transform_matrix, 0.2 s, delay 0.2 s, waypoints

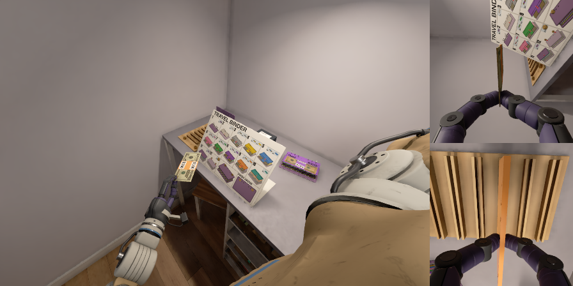R -52 -614 146, 15 0 -99, -1 100 0, 0, tips 0 -7 145, 0 7 146. L 427 -176 228, 65 -76 -3, -9 -3 -100, 0, tips 0 4 145, 0 -7 146. Base. Head -40 39. Camera 77 -60 669, 59 -50 -63, -65 -76 0
right matrix: -0.989 -0.014 0.148 -0.052 -0.013 1.000 0.002 -0.614 -0.148 0.000 -0.989 0.146; gripper: 0.000; thumb: 0.000 -0.007 0.145; index: 0.000 0.007 0.146
left matrix: -0.754 -0.085 0.651 0.427 -0.651 -0.028 -0.758 -0.176 0.083 -0.996 -0.034 0.228; gripper: 0.000; thumb: 0.000 0.004 0.145; index: 0.000 -0.007 0.146
base: 0.000 0.000 0.000
head: -0.701 0.681

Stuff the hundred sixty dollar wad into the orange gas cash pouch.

right matrix: -0.994 -0.002 0.105 -0.024 0.008 0.996 0.094 -0.590 -0.105 0.094 -0.990 0.208; thumb: 0.000 0.022 0.126; index: 0.000 -0.035 0.112
left matrix: -0.755 -0.085 0.651 0.426 -0.651 -0.028 -0.759 -0.175 0.083 -0.996 -0.035 0.228; thumb: 0.000 -0.024 0.126; index: 0.000 0.035 0.112
base: -0.001 0.000 0.000
head: -0.699 0.681
